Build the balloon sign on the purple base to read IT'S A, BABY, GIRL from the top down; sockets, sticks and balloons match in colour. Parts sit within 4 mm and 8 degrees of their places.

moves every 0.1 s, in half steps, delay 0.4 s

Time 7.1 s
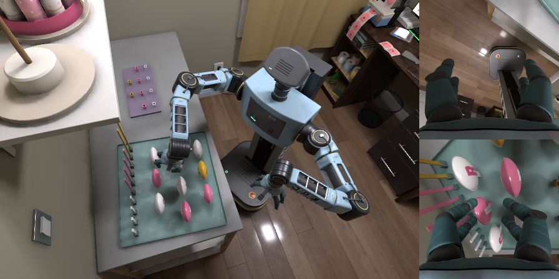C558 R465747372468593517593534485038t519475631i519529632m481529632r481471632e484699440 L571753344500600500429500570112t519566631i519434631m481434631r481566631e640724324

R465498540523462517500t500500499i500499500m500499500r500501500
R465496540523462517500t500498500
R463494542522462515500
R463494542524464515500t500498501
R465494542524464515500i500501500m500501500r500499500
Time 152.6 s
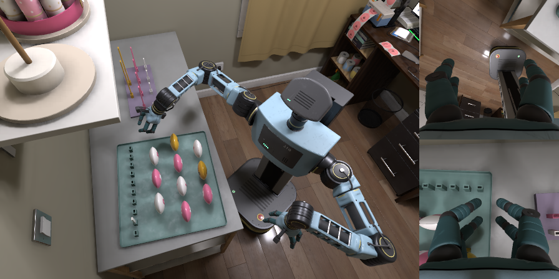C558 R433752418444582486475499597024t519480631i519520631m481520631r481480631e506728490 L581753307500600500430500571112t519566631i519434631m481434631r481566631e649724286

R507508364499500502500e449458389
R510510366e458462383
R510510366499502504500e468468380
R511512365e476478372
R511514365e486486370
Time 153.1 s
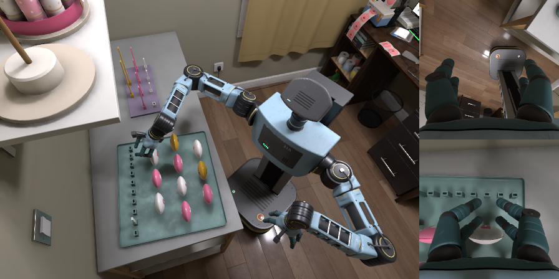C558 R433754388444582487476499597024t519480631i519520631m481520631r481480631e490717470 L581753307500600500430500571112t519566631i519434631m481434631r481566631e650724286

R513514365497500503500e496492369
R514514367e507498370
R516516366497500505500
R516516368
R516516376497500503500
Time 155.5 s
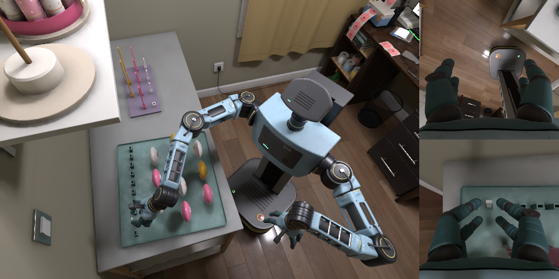C558 R439763320440579487478500598024t519480631i519520631m481520631r481480631e491714401 L581753307500600500430500571112t519566631i519434631m481434631r481566631e650724286

R499510502t500500501i500501501m500501501r500499501
hold
Rt500504500i500498501m500497501r500503501
hold
Rt500506500i500495500m500495500r500505500
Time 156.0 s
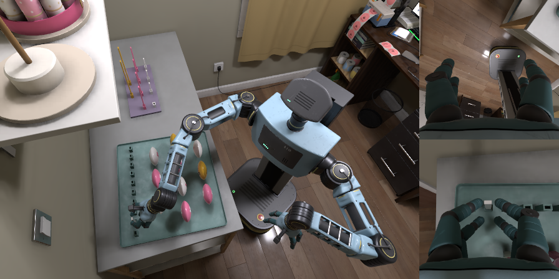C558 R437770320440579487478500598018t519482631i519517630m481517630r481483631e492718400 L581753307500600500430500571112t519566631i519434631m481434631r481566631e650724286

R500498502t500505500i500495500m500495500r500505500
Rt500499500i500495500m500495500r500505500
Ri500501500m500495500r500505500
Rm500495500r500505500
Rt500502499i500497499m500499499r500501499
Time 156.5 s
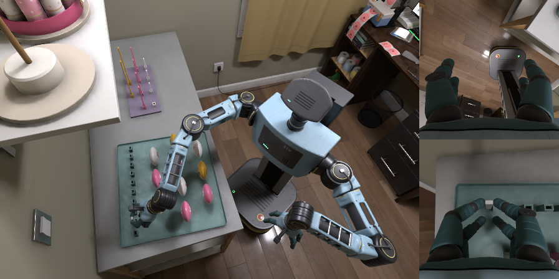C558 R437770320440579487478500598011t519487631i519514631m481513631r481487631e492718400 L581753307500600500430500571112t519566631i519434631m481434631r481566631e650724286

Rt500507498i500489497m500493497r500507497
Rt500511496i500483493m500487493r500513493
Rt500513495i500481491m500484491r500516491
Rm500485492r500515492
hold
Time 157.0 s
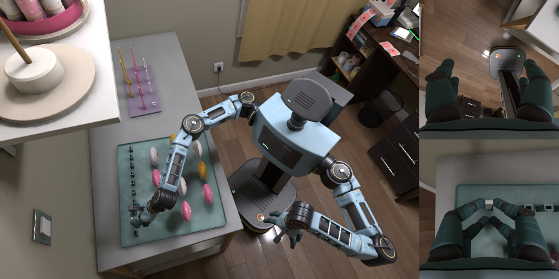C558 R436770320440579487478500598011t519486631i519513631m481507631r481493631e492718400 L581753307500600500430500571112t519566631i519434631m481434631r481566631e650724286

hold
R501486504
R501472504
R500460502
R500456502
R501456504
R501458512
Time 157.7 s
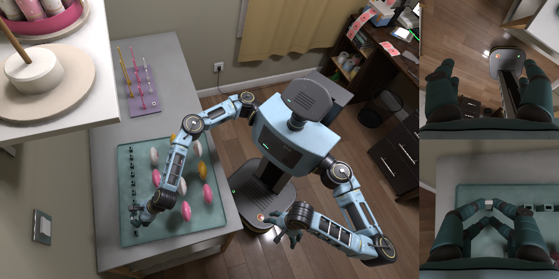C558 R436770320440579487478500598007t519488631i519511631m481505630r481495630e492718400 L581753307500600500430500571112t519566631i519434631m481434631r481566631e650724286

R499464535
R495470561500500498500
R489474587500498498500
R486480607
R485484621501498498500
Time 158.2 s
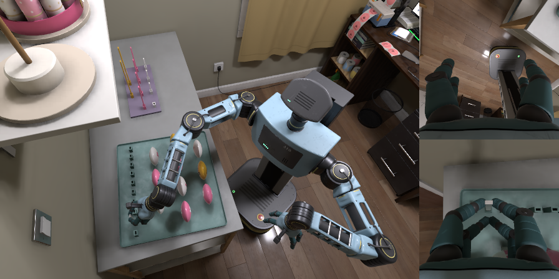C558 R436761320440579487478500598006t519488631i519511631m481505630r481495630e492714401 L581753307500600500430500571112t519566631i519434631m481434631r481566631e650724286

R488488631501498498500
R489490637
R492492640500498500500
R492494640502498500500
R494496640501496498500
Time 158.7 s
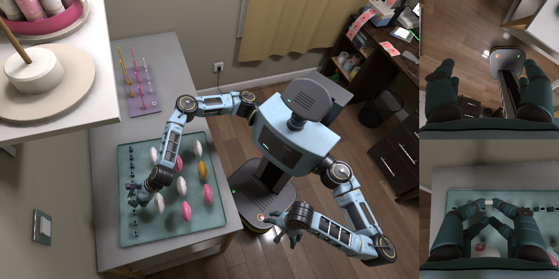C558 R434755338440579485477500597006t519488631i519511631m481505630r481495630e484710421 L581753307500600500430500571112t519566631i519434631m481434631r481566631e650724286

R494498640
R496498639
R498498639500498500500
R500500638
R500502640
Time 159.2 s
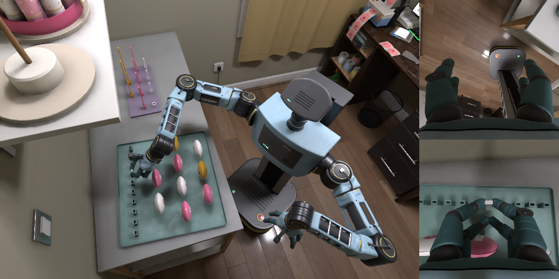C558 R432753368441579484474500597006t519488631i519511631m481505630r481495630e483712452 L581753307500600500430500571112t519566631i519434631m481434631r481566631e650724286

R502502640502498500500
R504504639e579552583
R506504639
R508506638
R508506638
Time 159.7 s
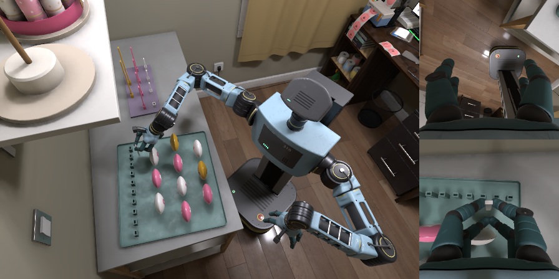C558 R432753399441579483473501596006t519488631i519511631m481505630r481495630e495721478 L581753307500600500430500571112t519566631i519434631m481434631r481566631e650724286

R508506638e585548544
R510508638502500500500e583546535
R512508637e579544526
R513510635
R512508629
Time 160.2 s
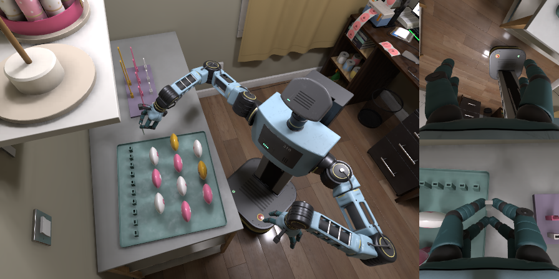C558 R433754429442579482472501596006t519488631i519511631m481505630r481495630e513732495 L581753307500600500430500571112t519566631i519434631m481434631r481566631e650725286

R512508623
R513508608e547520507
R512506590500500502500e536518503
R509504562e523514500
R505500536
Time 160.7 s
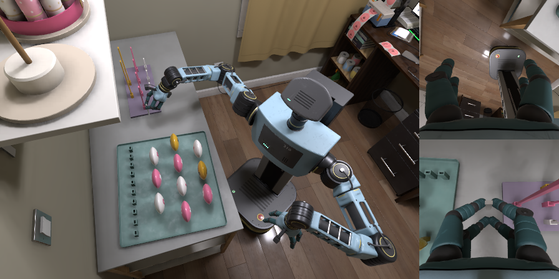C558 R435756459442579482471500596006t519488631i519511631m481505630r481495630e531741501 L581753307500600500430500571112t519566631i519434631m481434631r481566631e650724286

R502500518
hold
hold
hold
hold
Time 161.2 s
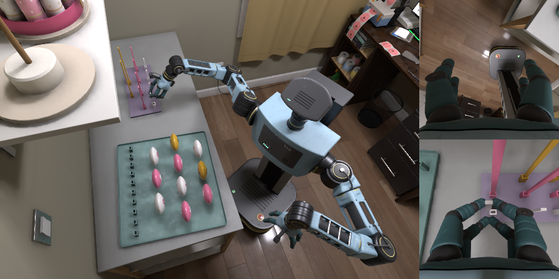C558 R437758477441579482471500596006t519488631i519511631m481505630r481495630e539744502 L581753307500600500430500571112t519566631i519434631m481434631r481566631e649724286

hold
R503498497
R505498497
hold
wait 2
R502506510
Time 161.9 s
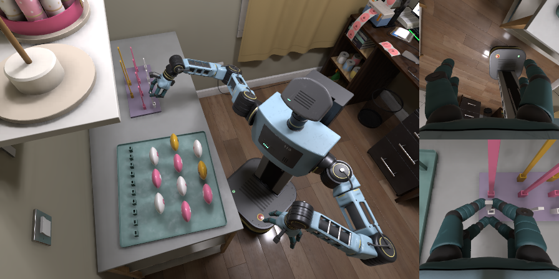C558 R437758478441579482471500596006t519488631i519511631m481505630r481495630e539744502 L581753307500600500430500571112t519566631i519434631m481434631r481566631e649724286

R504512517
R504512517
hold
hold
hold
hold
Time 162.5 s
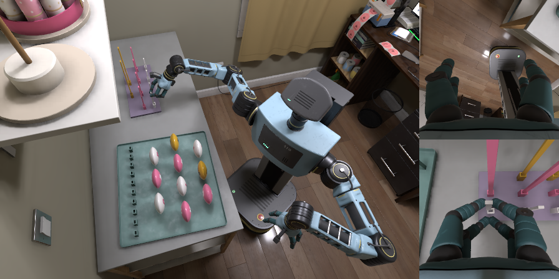C558 R438759479441579482471500596006t519488631i519511631m481505630r481495630e540744502 L581753307500600500430500571112t519566631i519434631m481434631r481566631e649724286

R504502499
R504504499
R502508500
R502510501
R502512501
R502512500
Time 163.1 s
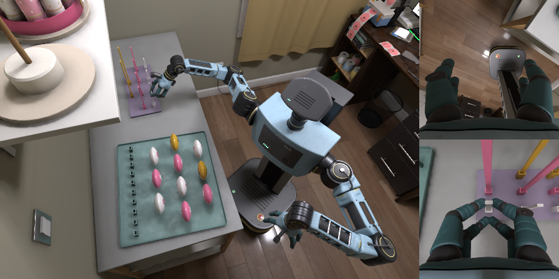C558 R438760480441579482471500596006t519488631i519511631m481505630r481495630e541744502 L581753307500600500430500571112t519566631i519434631m481434631r481566631e649724286

R504512499
R504512499
R504512499
R503512497e503510497
R503512497
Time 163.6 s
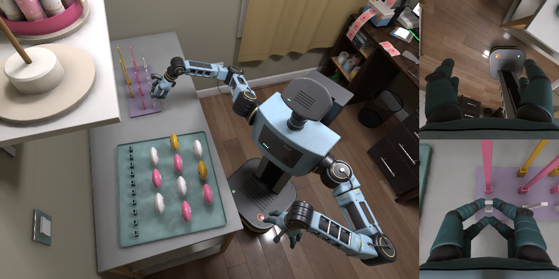C558 R438763480441579482471500596006t519488631i519511631m481505630r481495630e542745502 L581753307500600500430500571112t519566631i519434631m481434631r481566631e649724286

R504512499
R502512501t500508497i500487494m500490495r500510495
Rt500502499i500496499m500497499r500503499
R502502500t500499500i500501500m500501500r500499500
Rt500497500i500503500m500503500r500497500
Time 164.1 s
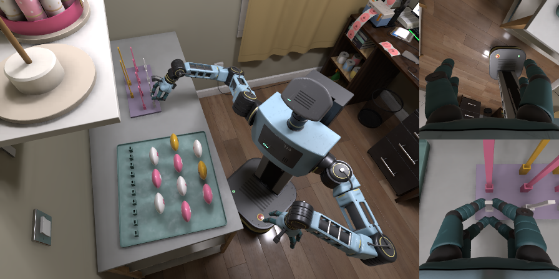C558 R438766480441579482471500596006t519488631i519511631m481505630r481495630e542746501 L581753307500600500430500571112t519566631i519434631m481434631r481566631e649725286

Rt500495500i500505500m500506500r500494500
Rt500493500i500507499m500510500r500490500
Rt500495500i500505500m500509501
Rt500499500m500507501r500493501
hold
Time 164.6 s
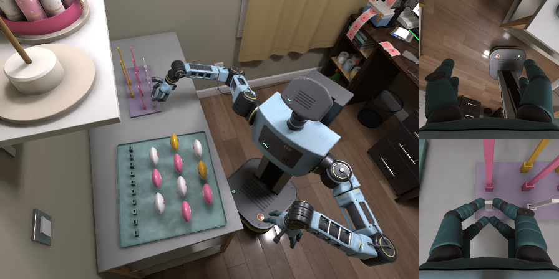C558 R439767480441579482471500596011t519486631i519513631m481508630r481492630e543747501 L581753307500600500430500571112t519566631i519434631m481434631r481566631e649724286

hold
R502492500t500493500i500507500m500509500r500492500
R502482500t500482500i500518500m500519500r500481500
R502474501
R502468501
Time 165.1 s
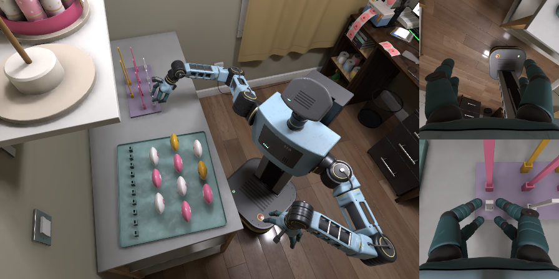C558 R439767480441579482471500596021t519481631i519519631m481517631r481482631e543747501 L581753307500600500430500571112t519566631i519434631m481434631r481566631e649724286

R505464495500504498500
R508462482497508497500e485494500
R513462460494516493500
R518464442490522492500
R526466421487530489500
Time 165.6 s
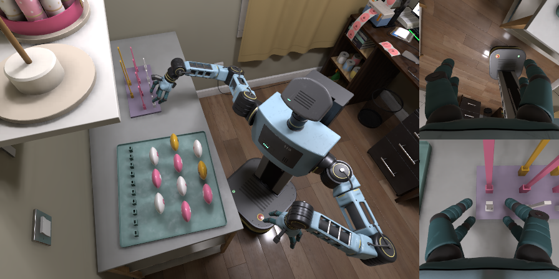C558 R439763480441579482471500596054t519464631i519535631m481535631r481465631e542745502 L581753307500600500430500571112t519566631i519434631m481434631r481566631e649724286

R532468405486534487500e460482498
R537470392483536484500e449480494
R539472385483538484500e437478489
R542474380482540484500e428470483
R545476375482540484500e418464475
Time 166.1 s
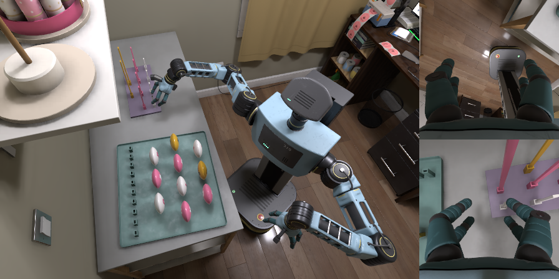C558 R442755468444581486487507599056t519464631i519536631m481536631r481464631e538743502 L581753307500600500430500571112t519566631i519434631m481434631r481566631e649724286

R546478373482540484500e412458471
R548482372482540484500e407452459
R548486372482542484500e404448448
R548488372482542484500
R548490372482542486500
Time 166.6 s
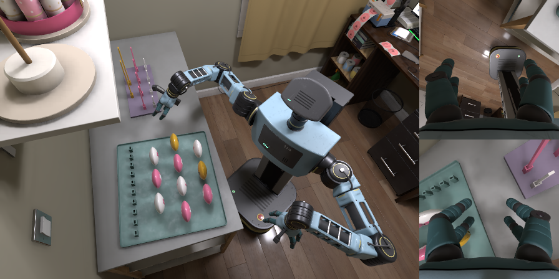C558 R451750442450586492518520596056t519464631i519536631m481536631r481464631e524737499 L581753307500600500430500571112t519566631i519434631m481434631r481566631e649724286

R548494372482540486500
R548498372482540486500
R548502372482542486500
R548506372482542486500
R546508373482542486500e451448387
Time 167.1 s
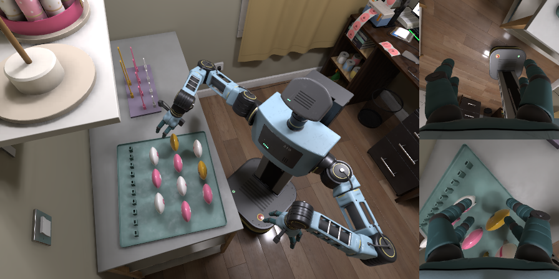C558 R461747414458591495550528582056t519464631i519536631m481536631r481464631e503725488 L581753307500600500430500571112t519566631i519434631m481434631r481566631e649724286

R547508375482542486500e461456386
R546508379482542486500e471462386
R543508386483540488500
R540506395484538487500
R535506411487534489500
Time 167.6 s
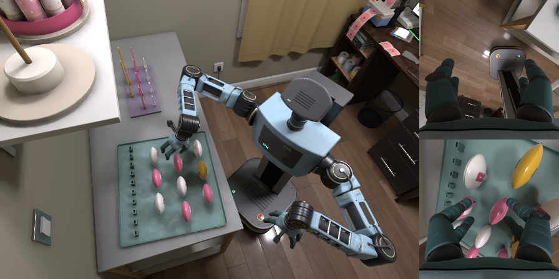C558 R471748385466594496576530558056t519464631i519536631m481536631r481464631e488713465 L581753307500600500430500571112t519566631i519434631m481434631r481566631e650724286

R529504425487530491500
R520502450490524494500
R513500470493516496500
hold
hold
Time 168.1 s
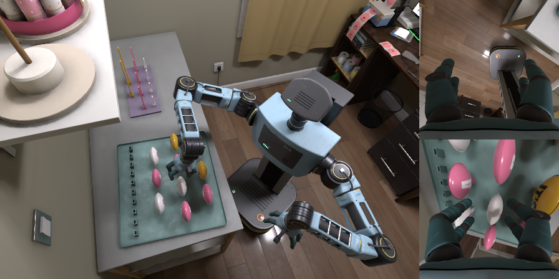C558 R480750362473596496591527531056t519464631i519536631m481536631r481464631e483706441 L581753307500600500430500571112t519566631i519434631m481434631r481566631e650724286

hold
hold
hold
hold
R500500502
hold
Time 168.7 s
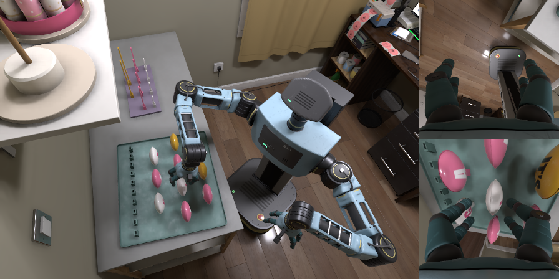C558 R482750356475597495594526521056t519464631i519536631m481536631r481464631e483706434 L581753307500600500430500571112t519566631i519434631m481434631r481566631e650724286

hold
R499510502
R499522502
R499542502
R498556500
R498564500
R498560500t500504500i500496500m500496500r500504500
R500546502i500495500m500494500r500506500
R500532502i500497500m500497500r500504500e499506502
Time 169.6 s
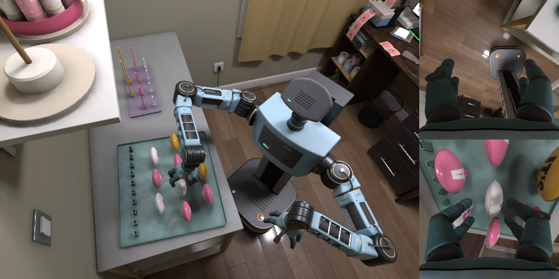C558 R481754356475597495594526521056t519464631i519536631m481536631r481464631e483707434 L581753307500600500430500571112t519566631i519434631m481434631r481566631e650724286

R500516502t500503499i500494499m500495499r500505499
Rt499500500i500499500m500501500r500499500
Rm500501500r500499500
Rt500504500i500495500m500495500r500504500
Rt500505500i500495500m500495500
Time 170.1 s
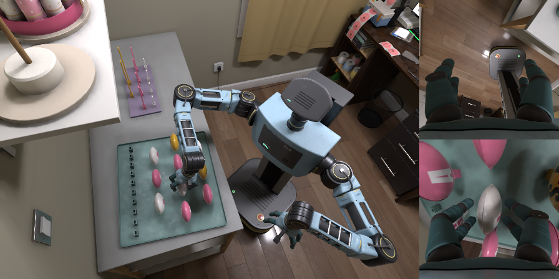C558 R481766356475597495594526521050t519467631i519533631m481532631r481468631e482712434 L581753307500600500430500571112t519566631i519434631m481434631r481566631e650724286

Ri500495500r500505500
Rt500504500i500495500m500495500r500505500
Rt500504500i500495500m500495500r500505500
Rt500504500i500495500
Rt500501500i500496499
Rt500504499i500491498m500491498r500508498
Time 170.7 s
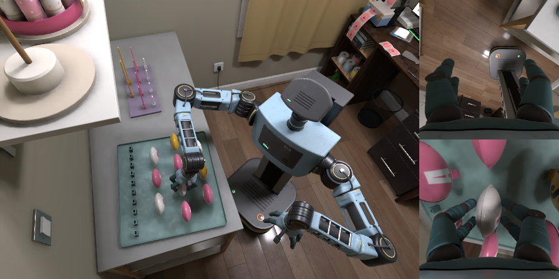C558 R481767356475597495594526521039t518472631i519527631m481528631r481472631e482711434 L581753307500600500430500571112t519566631i519434631m481434631r481566631e650724286

Rt500508498i500486496m500486496r500513496
Ri500487496m500487496
hold
Rm500489497
hold
hold
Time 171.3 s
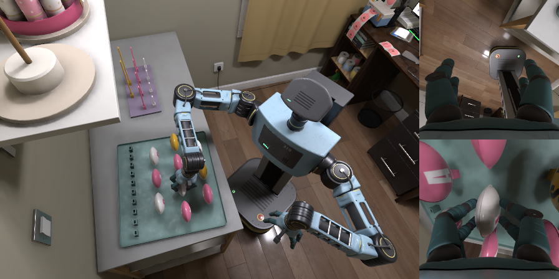C558 R481767356475597495594526521033t518475631i519524631m481524631r481475631e482711434 L581753307500600500430500571112t519566631i519434631m481434631r481566631e650724286

R500496502 L500496502
R500490502e500490500 L500488502e498490500
R500476502e500478500 L500476502e498478500
R502462501e500462500 L502462501e500464500
R502448501e500454500 L502450501e498454499
R502440501e500450500 L502440501e496450499
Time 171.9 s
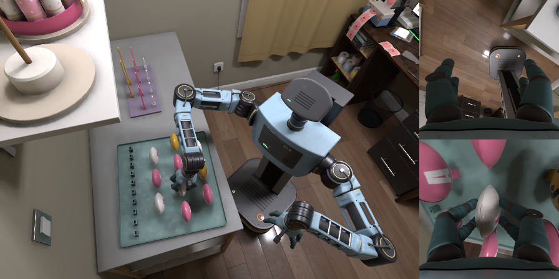C558 R481767356475597495594526521031t518476630i519523631m481524631r481476630e482711434 L581753307500600500430500571112t519566631i519434631m481434631r481566631e650724286

R500440502e500448500 L500440502e494448500
R500446502e500448500 L500444502e496448499
R500448502e500450500 L500448502e498450499
R500452502e500452500 L500452502e498452500
R500450502e500452500 L500452502e498454500
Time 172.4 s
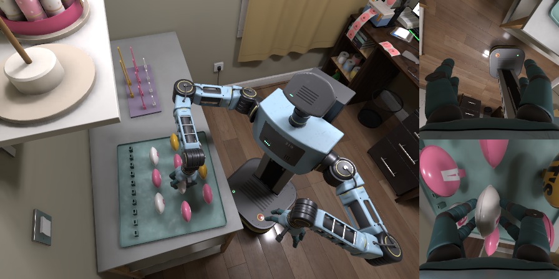C558 R481758356475597495594526521033t518475631i519524631m481525631r481475630e482703435 L581744307500600500430500571112t519566631i519434631m481434631r481566631e649716286

R500452502e500454500 L500452502e498454500
R500454502e500456500 L500454502e498456500
R502456501e500458498 L500456502e498458500
R502454501e500454498 L502454501e498456500
R502452501e500452498 L502452501e500452500
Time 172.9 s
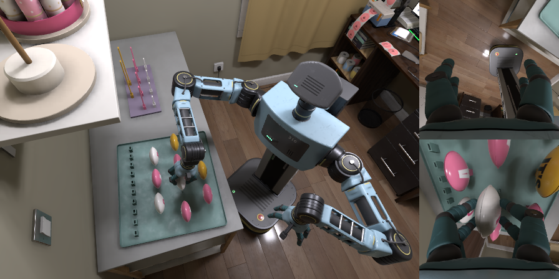C558 R481747356475597495594526521033t518475631i519524631m481525631r481475630e482692435 L581732307500600500430500571112t519566631i519434631m481434631r481566631e649705286

R500452502e500452500 L502452501e500450500
R500454502e500454500 L500454502e498454500
R500454502e500456500 L500454502e498456499
R500454500e500456500 L500456502e498458499
R500456502e500458498 L500458502e498458500
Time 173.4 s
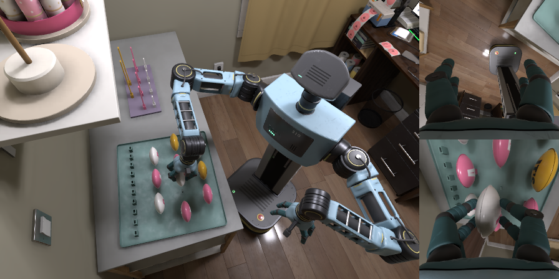C558 R481736356475597495594526521033t518475631i519524631m481525631r481475630e482682435 L581722307500600500430500571112t519566631i519434631m481434631r481566631e649695286

R502460501e500456498 L502460501e500456500
R502466501e498460499 L503466503e502458501
R502478501e500472498 L503476503e503472503
L500488502e502484500
Le496500499
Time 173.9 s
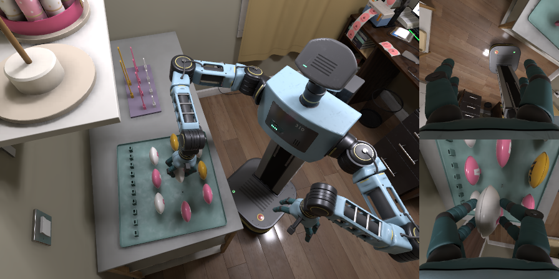C558 R481726356475597495594526521033t518475631i519524631m481525631r481475630e482672435 L581712307500600500430500571112t519566631i519434631m481434631r481566631e649685286

hold
R500498502
hold
hold
B498497500
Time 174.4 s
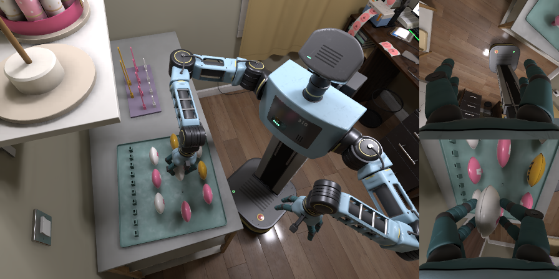C558 R481722356475597495594526521033t518475631i519524631m481525631r481475630e482666434 L581708307500600500430500571112t519566631i519434631m481434631r481566631e650679286

B493487501
B486474501
B480462502
L496494517 B475454502
B472450502
B472450502
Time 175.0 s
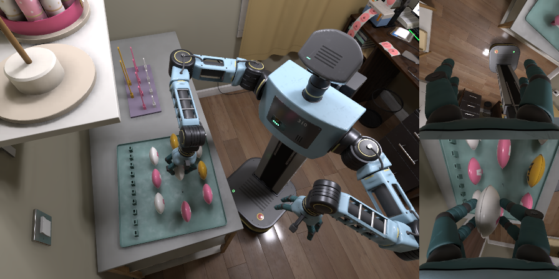C558 R481722357475597495594526521033t518475631i519524631m481525631r481475630e481667437 L581708308500600501430499571112t519566631i519434631m481434631r481566631e649680289

B475454502
B480462502
B486474501
B493487501
hold
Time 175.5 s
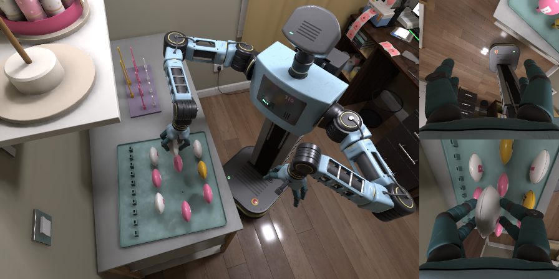C558 R473722384475597494594526522033t518475631i519524631m481525631r481475630e474667462 L574708336500600500429500571112t519566631i519434631m481434631r481566631e642680315

hold
hold
hold
hold
hold
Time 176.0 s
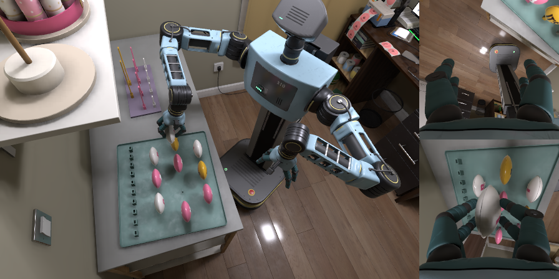C558 R469722397475597494594526522033t518475631i519524631m481525631r481475630e470667474 L570708349500600500429500570112t519566631i519434631m481434631r481566631e639680329

hold
hold
hold
hold
hold
